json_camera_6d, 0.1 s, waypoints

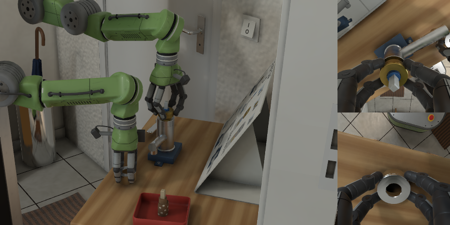R -118 167 1388, -2 90 44, 3 -44 90, 33, tips 19 -25 147, 18 25 147, -18 26 147, -18 -26 147. L -8 -5 1464, -2 90 43, -79 25 -56, 28, tips 19 22 147, 18 -22 147, -18 -23 147, -18 23 147. Camera 777, 2 -90 -43
{"right": {"position": [-0.118, 0.167, 1.388], "rotation": [-0.999, -0.030, 0.020, 0.031, -0.437, 0.899], "gripper": 0.033, "thumb": [0.019, -0.025, 0.147], "index": [0.018, 0.025, 0.147], "middle": [-0.018, 0.026, 0.147], "ring": [-0.018, -0.026, 0.147]}, "left": {"position": [-0.008, -0.005, 1.464], "rotation": [0.613, 0.353, -0.707, -0.790, 0.252, -0.559], "gripper": 0.028, "thumb": [0.019, 0.022, 0.147], "index": [0.018, -0.022, 0.147], "middle": [-0.018, -0.023, 0.147], "ring": [-0.018, 0.023, 0.147]}}

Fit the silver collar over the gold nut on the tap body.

{"right": {"position": [-0.118, 0.168, 1.388], "rotation": [-0.999, -0.030, 0.020, 0.031, -0.437, 0.899], "gripper": 0.016, "thumb": [0.019, 0.004, 0.134], "index": [0.018, -0.015, 0.126], "middle": [-0.018, -0.014, 0.127], "ring": [-0.018, 0.014, 0.127]}, "left": {"position": [-0.008, -0.005, 1.463], "rotation": [0.610, 0.353, -0.709, -0.792, 0.251, -0.557], "gripper": 0.010, "thumb": [0.019, 0.005, 0.140], "index": [0.018, 0.002, 0.136], "middle": [-0.018, 0.001, 0.137], "ring": [-0.018, -0.001, 0.137]}}
